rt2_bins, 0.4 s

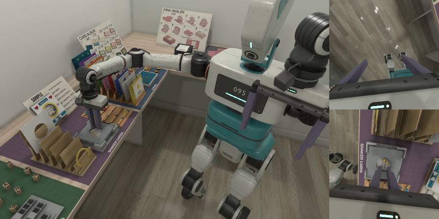R 494 -472 906, 0 0 -100, 39 -92 0, 19. L 400 187 1218, 0 0 -100, 0 -100 0, 128. Base. Camera 874 231 1603, -61 -49 -62, -65 75 4

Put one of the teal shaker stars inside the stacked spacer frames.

0 55 131 128 128 128 125 216 128 128 128 128 128 128 0 128 128 128
